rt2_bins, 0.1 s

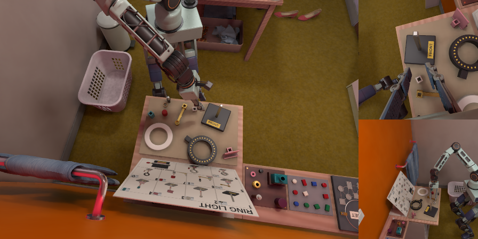R 501 62 910, 12 37 -92, 96 -29 0, 40. Base. Camera 831 -93 1648, -35 5 -94, 20 98 -2

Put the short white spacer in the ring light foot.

0 123 119 115 125 129 140 182 128 128 128
